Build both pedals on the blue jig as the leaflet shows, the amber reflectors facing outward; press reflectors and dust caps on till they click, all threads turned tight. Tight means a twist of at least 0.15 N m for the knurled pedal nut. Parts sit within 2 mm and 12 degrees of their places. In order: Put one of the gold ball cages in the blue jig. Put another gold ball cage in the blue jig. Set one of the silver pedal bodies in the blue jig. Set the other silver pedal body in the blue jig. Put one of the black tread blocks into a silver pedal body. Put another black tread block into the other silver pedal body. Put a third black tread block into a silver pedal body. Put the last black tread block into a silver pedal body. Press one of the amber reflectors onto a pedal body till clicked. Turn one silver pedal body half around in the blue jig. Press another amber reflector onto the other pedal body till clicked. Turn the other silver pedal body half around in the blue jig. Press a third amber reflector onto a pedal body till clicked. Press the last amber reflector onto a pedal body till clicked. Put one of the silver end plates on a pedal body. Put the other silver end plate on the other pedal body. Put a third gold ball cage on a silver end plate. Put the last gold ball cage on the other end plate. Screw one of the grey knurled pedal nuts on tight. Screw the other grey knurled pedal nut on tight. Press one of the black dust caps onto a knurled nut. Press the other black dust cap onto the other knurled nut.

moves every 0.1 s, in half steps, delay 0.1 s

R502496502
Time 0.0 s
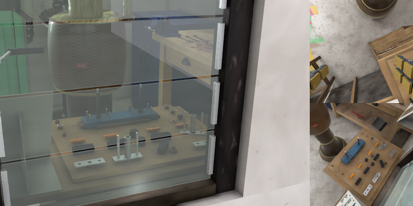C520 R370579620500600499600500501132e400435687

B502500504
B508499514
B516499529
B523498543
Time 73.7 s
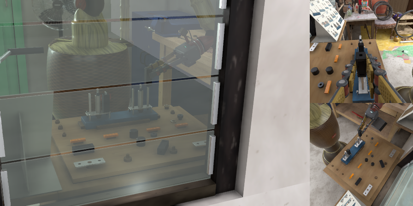C520 R501603611416542466462500593020e504488664

R498508502
R498508502
R498506502
hold
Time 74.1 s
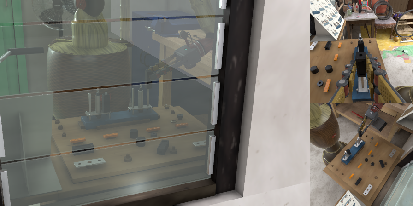C520 R502605611416542466462500593020e505490664

hold
hold
R496516500
R496538500
R496556502
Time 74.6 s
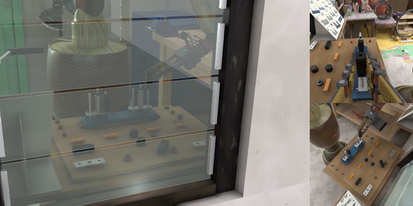C520 R502606611416543466462501593020e506491663

R498560502
R498552502
R496540502
R498524500
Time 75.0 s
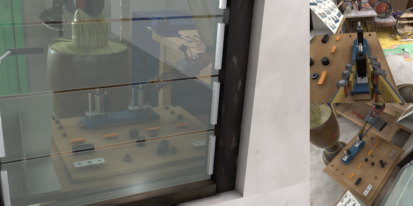C520 R502618611416542466462500593020e511500661

R496514502
R498506502
hold
hold
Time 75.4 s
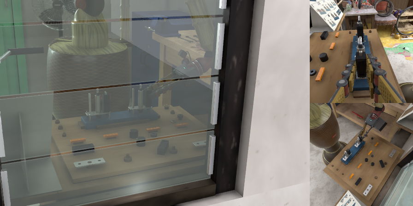C520 R502622611416542465462501593020e512503660

R498498500500500500511
Re511502495
hold
hold
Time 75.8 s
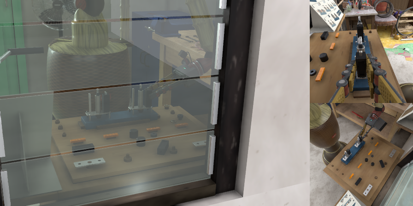C520 R502622611416542465462500593020e513503660

hold
hold
hold
hold
R504486504
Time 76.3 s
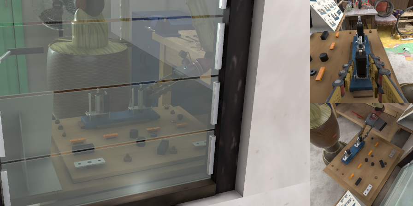C520 R502623611416542465462500593031e513503660

R513464508
R517432510
R508404505
R498400500503502490500
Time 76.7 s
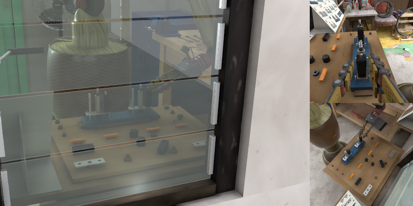C520 R504616612416542465462500592031e511499662

R495416493508506479500
R495444491512508469500
R497472490514510465500
R497490490514510465500
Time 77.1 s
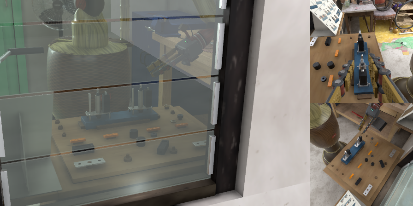C520 R504600611422554469464501593031e499481665

R499498490514510465500
R499502492512510463500
R497506492512510461500
R495508491510510461500
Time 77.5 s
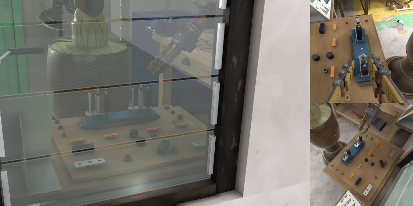C520 R504599609436574480471501596031e488472664

R497508490510510463500
R499510490508512463500
R499510488508516465500
R498512486506520464500
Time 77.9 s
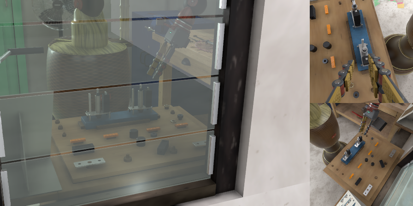C520 R504602607457590489478501598031e477466662

R498510484506522466500
R498512482503526470500
R500510480501530474500
R500512480500532478500
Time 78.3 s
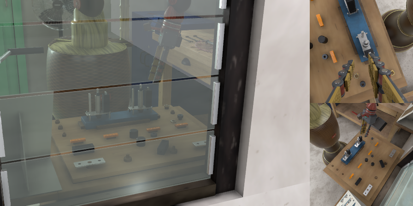C520 R504605603478597498494501600031e469464660

R498512480498534480500
R498512480498536484500
R498512480498538486500
R500510480497538488500
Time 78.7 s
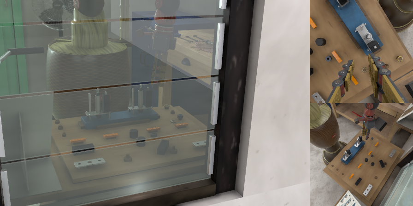C520 R505608598492600501518501598031e466464656

R498510480497538492500
R498508478497538494500
R500510478496540496500
R500508478496540496500
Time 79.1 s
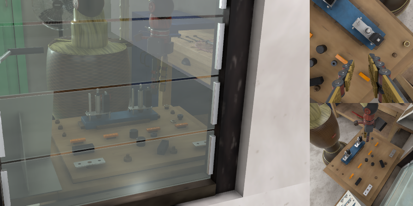C520 R505611594498600500544500590031e464466653

R498508480498540498500
R498508480500538498500
R500510478500538498500
R500510478498540498500
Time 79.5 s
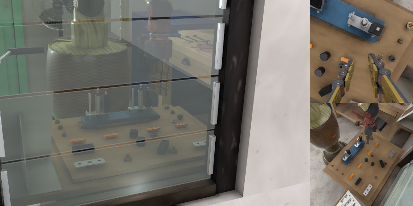C520 R505613589500600500568500574031e465468650

R500510478496540500500
R501508474494540497500
R501508472494538497500
R499510472494538495500
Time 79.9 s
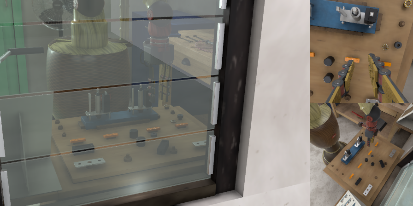C520 R506616584501600498586500552031e466470647

R501512470492538495500
R504512464488538497500
R504514464486538496500
R504514462482536496500
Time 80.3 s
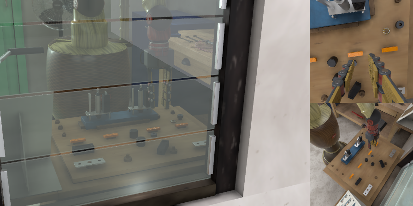C520 R506619577502600492596500527031e467473644

R505514458480534498500
R505514454476532499500
R505516452472530499500
R506516450470526501500
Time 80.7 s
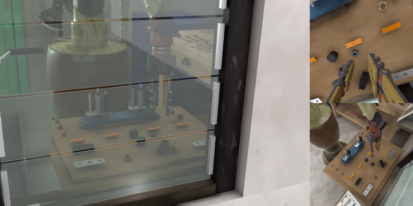C520 R508622569500598479600500502031e469477642

R508514449466522502500
R510512447463518504500
R508514447461516504500
R508512449463512504500
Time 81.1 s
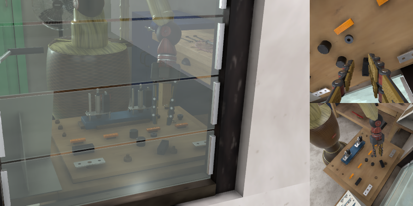C520 R510626558494591459599500485031e473484643

R505510454467510506500e526562499
R506506464473508505500
R505504476479506504500
R502496486
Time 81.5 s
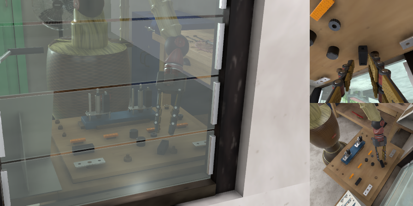C520 R511629549486580442597500477031e477495644

R498494496494500501500
hold
hold
hold
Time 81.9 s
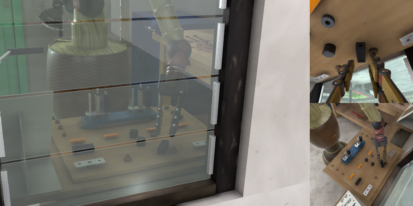C520 R512629547485577438597499475031e478498644

R498512502
R496524504
R496532504
R496526502498500502500
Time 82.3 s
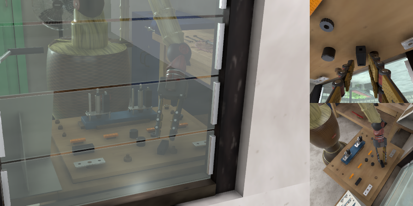C520 R512633547485577438597499475031e479500644

R498520502
R498512502
R498504502
hold
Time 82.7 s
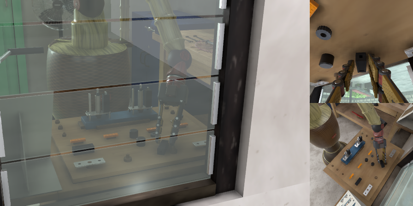C520 R512637547484576437597500475031e480504643

hold
R496498502500500498469
hold
hold
hold
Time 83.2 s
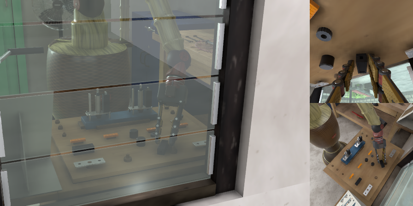C520 R512638547484576437597499475031e480504643

hold
R498496502
hold
hold
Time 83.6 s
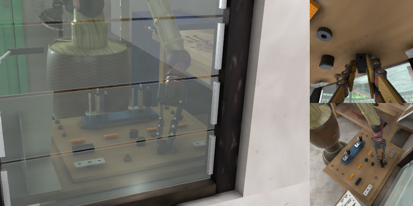C520 R512638547484576437597499475021e480504643

hold
hold
R493478507504504498500
R488460515510508497500
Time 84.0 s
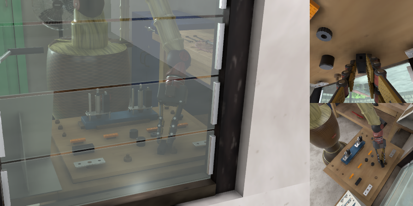C520 R512637547484576437597499475020e480504643

R481452524521512494500
R474460535529516493500
R471466541531520489500
R471468541534522488500
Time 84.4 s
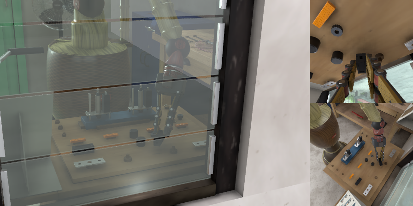C520 R509630552483584448595499468020e477494643

R473468541534520488500
R473468541534520486500
R471466543532520485500
R471464543530522483500
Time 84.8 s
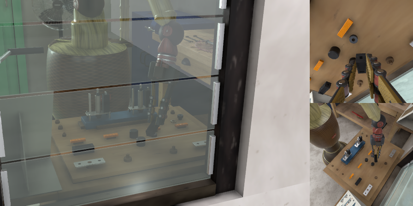C520 R504625560485594470589499455020e472484641

R473466543530520483500
R473468541530520481500
R473466541531520479500
R473464541529520479500
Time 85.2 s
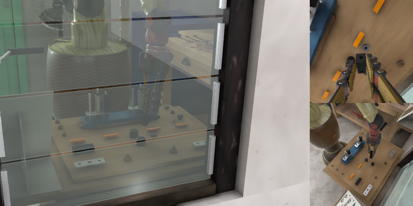C520 R498619569494599491582500443020e465477641

R473464543529520479500
R473466543527520477500
R473466541527520477500
R471466541525520475500
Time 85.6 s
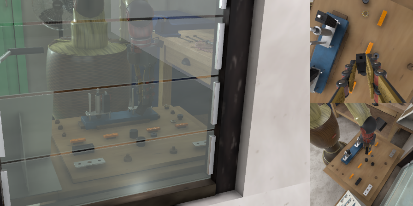C520 R493612577509599509573499432020e456472642

R473466541525520475500
R473466541523520474500
R473466541523520474500
R473464541521520472500
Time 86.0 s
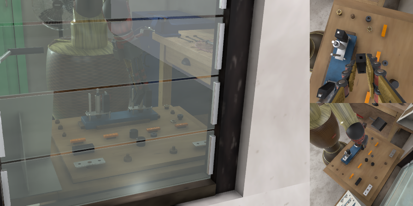C520 R489606585528593522563499422020e447469643

R473464541521520472500
R473464539519520472500
R475468540519520470500
R476470538517520470500
